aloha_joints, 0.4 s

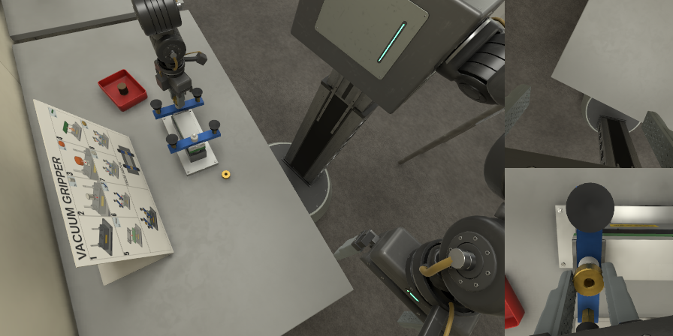R joints 92 45 -109 118 -74 -7 164, 440 -302 150, 0 0 -100, 4 100 0, 26. L joints 138 33 -133 95 -74 37 141, 533 342 434, 0 0 -100, 0 -100 0, 110. Torso joints 842. Base. Camera 714 206 840, -38 -25 -89, -73 67 12
[2.401, 0.580, -2.326, 1.650, -1.296, 0.646, 2.468, 1.00, 1.597, 0.788, -1.906, 2.057, -1.284, -0.130, 2.856, 0.24, 0.842, 0.000, 0.000, 0.000]

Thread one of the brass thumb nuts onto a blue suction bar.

[2.401, 0.581, -2.326, 1.650, -1.296, 0.646, 2.467, 1.00, 1.648, 0.772, -1.995, 2.059, -1.218, -0.123, 2.533, 0.38, 0.842, 0.000, 0.000, 0.000]
